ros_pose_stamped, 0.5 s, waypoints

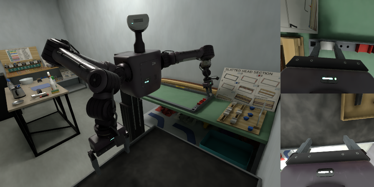R 386 -477 1042, 0 0 -100, 0 -100 0, 110. L 277 643 850, 25 0 -97, 0 -100 0, 46. Base. Camera 732 -625 1441, -69 60 -40, 68 72 -9
right_pose: {position: {x: 0.3862, y: -0.4767, z: 1.0418}, orientation: {x: -1.000, y: 0.000, z: 0.001, w: 0.001}}
right_gripper: {position: 0.1100}
left_pose: {position: {x: 0.2768, y: 0.6429, z: 0.8502}, orientation: {x: -0.992, y: 0.001, z: -0.124, w: 0.002}}
left_gripper: {position: 0.0461}
base: {forward: 0.0000, left: 0.0000, turn_left: 0.000}

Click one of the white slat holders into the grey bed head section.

right_pose: {position: {x: 0.3868, y: -0.4754, z: 1.0421}, orientation: {x: -1.000, y: 0.000, z: 0.001, w: 0.001}}
left_pose: {position: {x: 0.2771, y: 0.6426, z: 0.8437}, orientation: {x: -0.993, y: 0.002, z: -0.122, w: 0.000}}
left_gripper: {position: 0.0363}
base: {forward: 0.0002, left: -0.0001, turn_left: -0.001}
